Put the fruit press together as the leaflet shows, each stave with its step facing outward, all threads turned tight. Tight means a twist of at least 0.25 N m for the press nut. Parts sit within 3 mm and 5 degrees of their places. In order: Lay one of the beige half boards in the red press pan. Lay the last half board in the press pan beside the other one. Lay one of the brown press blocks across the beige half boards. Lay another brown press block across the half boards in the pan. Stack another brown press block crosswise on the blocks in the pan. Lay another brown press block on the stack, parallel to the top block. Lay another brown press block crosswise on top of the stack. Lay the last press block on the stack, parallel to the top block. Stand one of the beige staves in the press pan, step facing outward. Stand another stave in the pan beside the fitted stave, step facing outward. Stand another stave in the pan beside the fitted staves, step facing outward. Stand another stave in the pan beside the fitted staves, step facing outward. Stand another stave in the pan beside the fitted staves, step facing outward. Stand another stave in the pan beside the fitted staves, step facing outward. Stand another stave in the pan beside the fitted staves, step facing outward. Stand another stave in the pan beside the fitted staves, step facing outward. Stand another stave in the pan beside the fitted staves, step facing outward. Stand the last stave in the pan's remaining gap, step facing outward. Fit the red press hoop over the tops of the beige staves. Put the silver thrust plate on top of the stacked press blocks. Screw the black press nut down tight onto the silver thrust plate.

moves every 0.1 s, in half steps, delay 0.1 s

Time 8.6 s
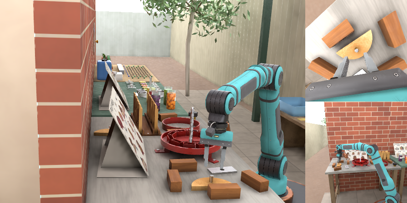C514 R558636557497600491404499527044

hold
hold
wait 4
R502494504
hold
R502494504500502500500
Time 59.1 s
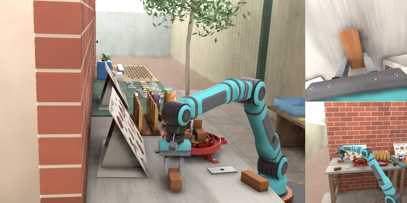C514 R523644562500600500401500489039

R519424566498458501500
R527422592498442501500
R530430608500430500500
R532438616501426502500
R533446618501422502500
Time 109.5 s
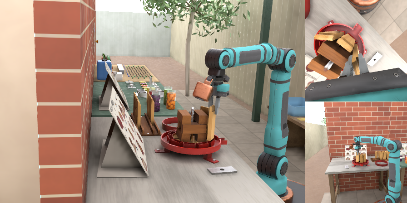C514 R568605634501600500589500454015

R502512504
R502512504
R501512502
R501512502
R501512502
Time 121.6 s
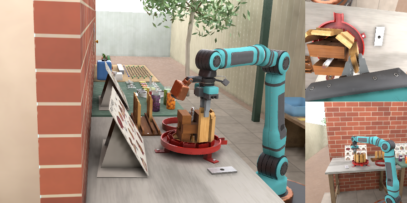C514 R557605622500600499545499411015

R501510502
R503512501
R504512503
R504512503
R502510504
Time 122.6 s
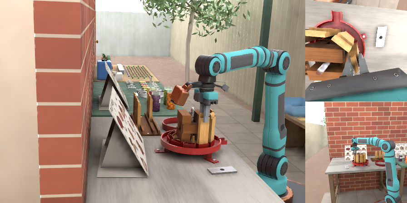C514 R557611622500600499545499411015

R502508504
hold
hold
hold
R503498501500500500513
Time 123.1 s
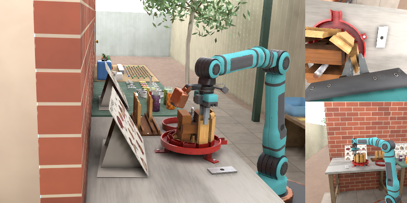C514 R557613622500600499545499411015

hold
hold
hold
R502492504
R502480504
R502458504
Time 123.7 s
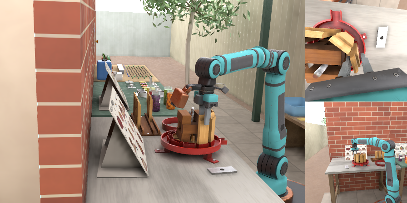C514 R557613621500600500545499411028

R501432502
R497404504
R490378507500496500500
R476370514500492500514
R458380523500484500500
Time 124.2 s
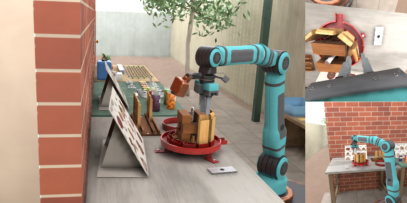C514 R556599622500600500545499411028

R432406535500476500500
R407440547500468500500
R387472557500462500500
R374502561500458500500
R372524566501456502500
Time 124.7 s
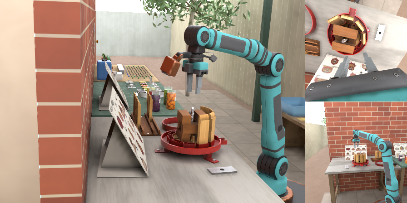C514 R542581628500600499560499420042

R376538574501456502500
R385544584501456502500
R395544595501456502500
R405546606500456500500
R414544617500456500500
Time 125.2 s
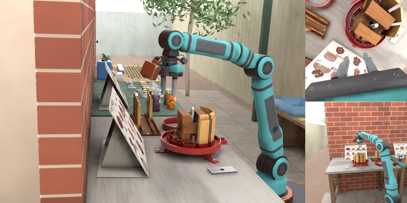C514 R514589645500600500584500445042

R422542624501458502500
R431540629501458502500
R438538633501460502500
R443538634501460502500
R449536638501460502500
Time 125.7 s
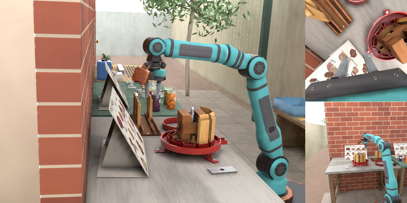C514 R499598670500600499596500473042

R454534640501460502500
R459534640500462500500
R462534641502464499500
R464532633502466499500
R472528620503470501500
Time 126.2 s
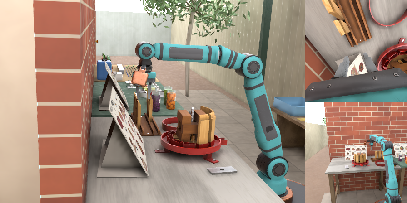C514 R489606698500600499600500500042

R480520596501476502500
R488512568501482502500
R493504541
hold
hold
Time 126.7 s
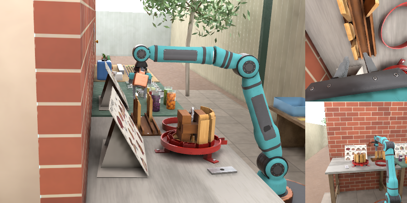C514 R484610714500600499599500515042

R503498501
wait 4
R503498496
hold
hold
hold
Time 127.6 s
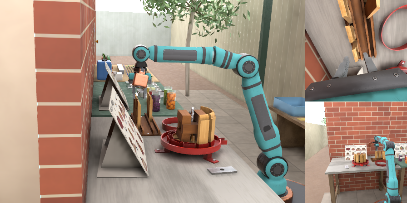C514 R484610715500600500599500515042

hold
R502508499
R502520499
R502540499
R504554498
R502554499
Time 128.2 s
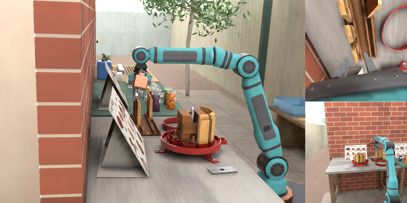C514 R484613715500600500599500515042

R504544498
R502526499
R503512501500498500460
R503500501500498500460
R503498501500500500460
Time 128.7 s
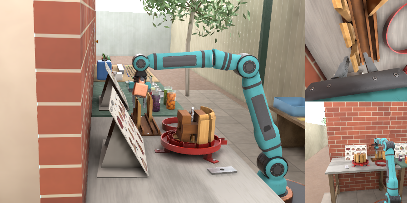C514 R484622714500600500599500515032

R502496499500500500478
hold
hold
hold
R502484499
R502470499
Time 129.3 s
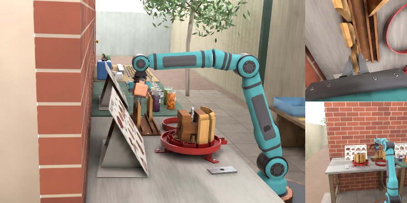C514 R484622714500600500599500516015

R505446493500504500500
R509428482500508500500
R518416455500522500500
R530418423500536500500
R541430391500552500500
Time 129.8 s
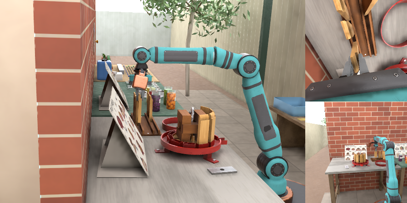C514 R487608709500600500600500505015

R548444370500560500500
R554458358500566500500
R554468354500568500500
R555476353498570501500
R556480350498570501500
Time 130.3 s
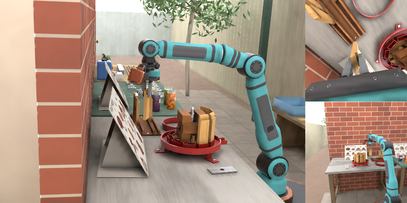C514 R497600681500600501592500460015

R556486350498572501500
R556490350498572501500
R557492352498572501500
R560494353498572501500
R563496356497572499500
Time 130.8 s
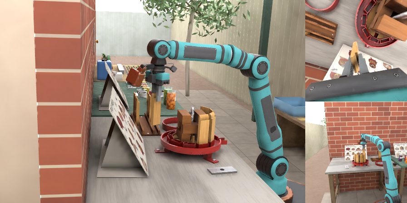C514 R507598653500600500564500424015

R569498358497574499500
R575502361499576498500
R583504369500576500500
R592510387500572500500
R599514410498566501500
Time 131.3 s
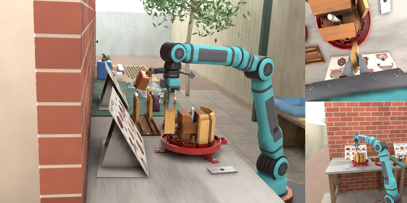C514 R524599622500600500512500401015

R601518451497554499500
R594520488497540499500
R573516513
R549512523500512500500
R527508518
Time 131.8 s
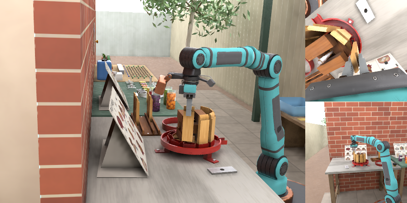C514 R541603618500600499485499401015

hold
hold
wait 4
R502496504
R501496506
hold
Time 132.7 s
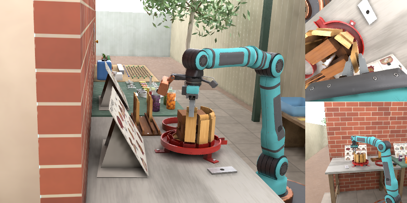C514 R543604619500600500484500401015

hold
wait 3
R501500502
R501502502
R501506502
R501510502
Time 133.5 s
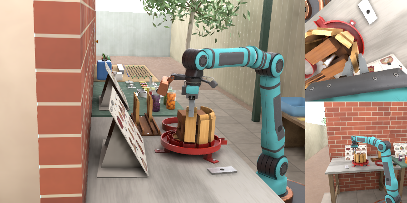C514 R542605619500600500484500401015

R502512504
R502512504
R502510504
R501510502
R501512502
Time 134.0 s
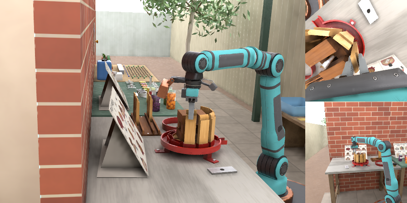C514 R542607619500600500484500401015

R501512502
R503512501
R504512503
R504512503
R502512504
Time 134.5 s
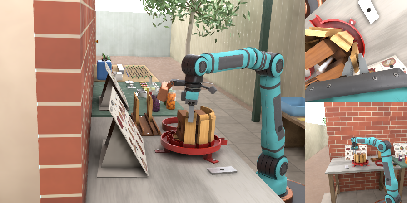C514 R542611619500600500484500401015

R501510502
hold
hold
hold
R501498502500500500513
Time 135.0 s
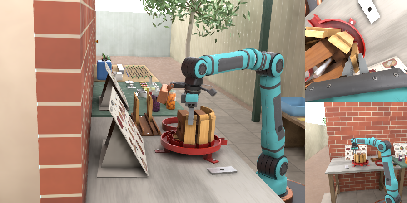C514 R542613619500600500484500401015

hold
hold
hold
R502494504
R502482504
R502464504
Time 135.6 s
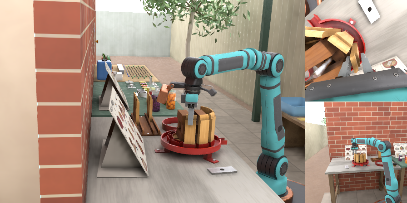C514 R542612619500600500484500401028

R503438501
R499420507500498500500
R494414519500492500500
R482420540500482500514
R467434569500466500500
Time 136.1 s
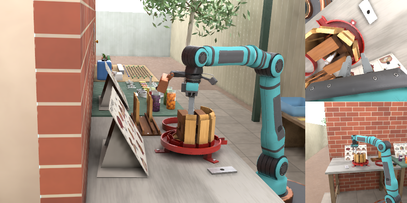C514 R542600620500600500486500401028

R451452597500454500500
R440470620500442500500
R433486632500438500500
R430496636500434500500
R429504639500434500500
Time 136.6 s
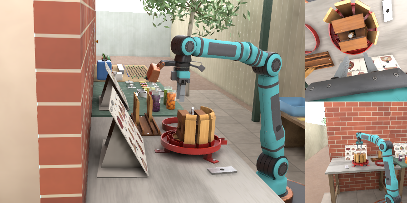C514 R529592644500600499526499404042

R429510639501432502500
R429516639501434502500
R431518638501434502500
R430522636501434502500
R430522636501434502500
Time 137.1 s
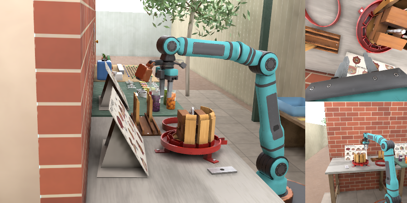C514 R514596671500600499568499426042

R430524636501434502500
R430524636502434499500
R430526636502434499500
R430526636503434501500
R430528636501434502500
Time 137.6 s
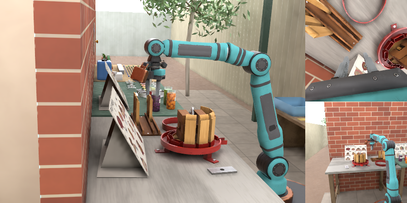C514 R500601696500600499592499461042

R431528633501434502500
R435530627500438500500
R443528612502446499500
R455526591502456499500
R469520564503470501500
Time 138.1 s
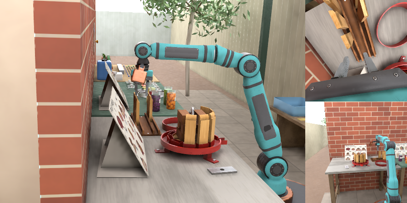C514 R485608723500600499600500507042

R482516540501480502500
hold
hold
hold
hold
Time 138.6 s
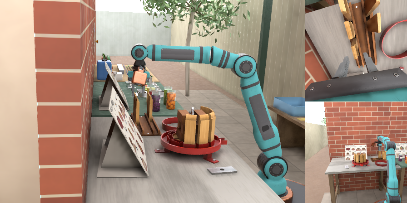C514 R482610728500600500599500516042

hold
hold
R503498496
R502498495
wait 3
R504498498
R504508498
R504520498
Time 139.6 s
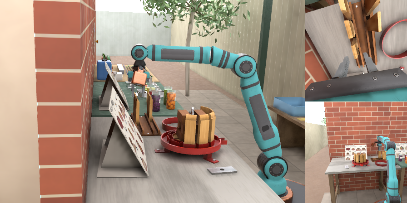C514 R482610728500600500599500515042

R502540499
R502554499
R502554499
R504542498
R504524498
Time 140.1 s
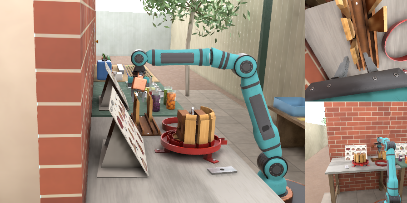C514 R482619728500600500599500515042

R504510498500500500460
R502502499500500500460
R502498499500500500463
hold
hold
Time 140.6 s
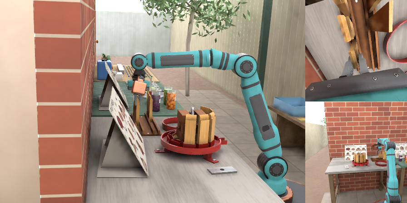C514 R482622728500600500599500515015

R502486499
R504470498
R504448494500504500500
R508428485500510500500
R515420457500528500500
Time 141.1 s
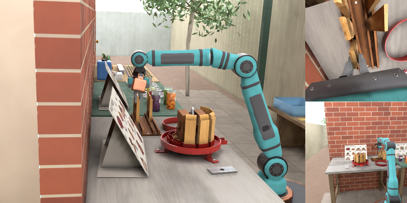C514 R483615727500600500599500513015

R526422430500546500500
R534434401500562500500
R538448386501572502500
R541462378500578500500
R542472375500582500500
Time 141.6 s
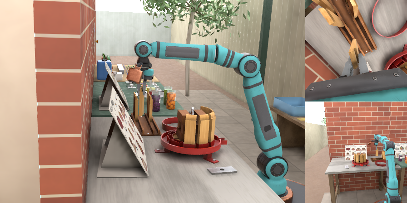C514 R488604711500600500597500477015

R542478375500582500500
R544482374498582501500
R544486374498582501500
R544490374498582501500
R542492375500582500500
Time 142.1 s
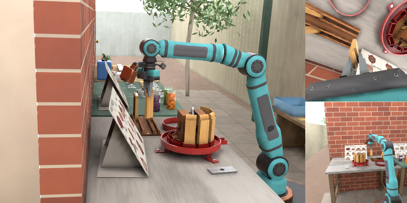C514 R497600685500600500568500427015

R542494375500582500500
R543496377500582500500
R545498378498582501500
R546498380498582501500
R547498382498582501500
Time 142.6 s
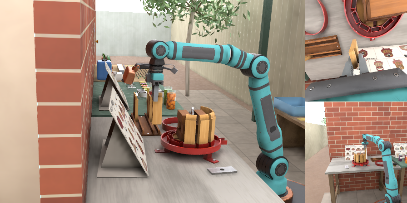C514 R505600660500600500516500401015

R548498383498582501500
R551500386499582498500
R556502391499582498500
R561506397499580498500
R566510417498574501500
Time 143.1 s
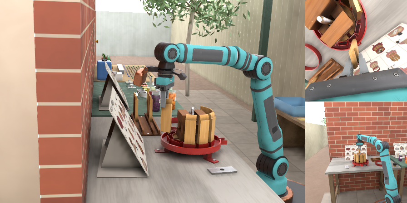C514 R517601634500600500454500411015

R566514439498562501500
R557514470498544501500
R543514492499526498500
R525510506
R514504506
